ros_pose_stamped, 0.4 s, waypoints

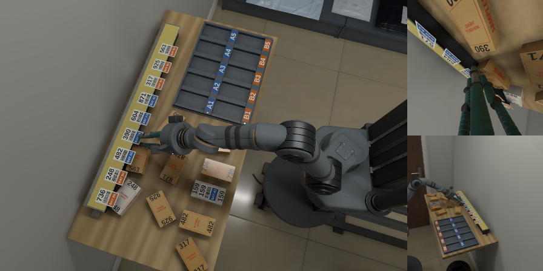R 748 42 15, 73 -15 -67, -66 13 -74, 26. Camera 516 374 1028, 3 -34 -94, -99 -10 0
pose: {position: {x: 0.7483, y: 0.0421, z: 0.0149}, orientation: {x: -0.578, y: 0.708, z: -0.315, w: 0.258}}
gripper: {position: 0.0264}

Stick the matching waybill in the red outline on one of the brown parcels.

pose: {position: {x: 0.7603, y: 0.0400, z: 0.0065}, orientation: {x: -0.577, y: 0.708, z: -0.315, w: 0.258}}
